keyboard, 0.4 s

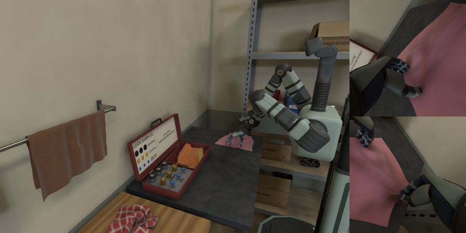R 488 559 1406, -1 100 0, -91 -1 42, 0, tips 13 28 104, 17 41 105, 4 40 105, -11 38 102. L 398 603 1254, -1 100 0, 90 1 -43, 58, tips 13 -4 104, 18 -74 105, 3 -75 105, -11 -75 102. Base. Camera 616, -1 30 95, 100 2 0

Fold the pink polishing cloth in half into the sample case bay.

L> a1 f3 x3 thumb 0 -3 0 index 0 2 0 middle 0 3 0 ring 0 2 0
